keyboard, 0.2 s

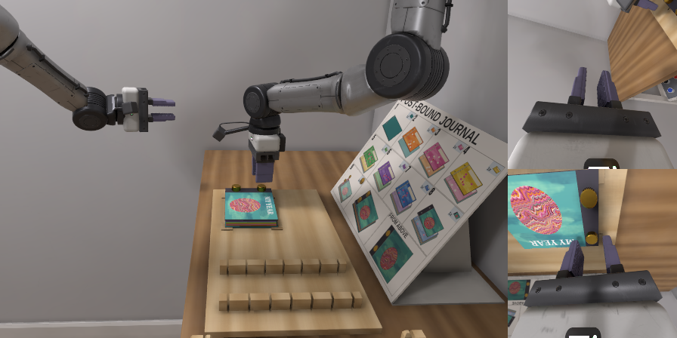R 31 375 897, 0 100 0, -19 0 98, 34. L -192 246 959, 94 6 32, -3 99 -10, 21. Base. Camera 452, 1 38 93, 100 -3 0

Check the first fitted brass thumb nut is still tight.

R> d5 r40 w7 i3 j3
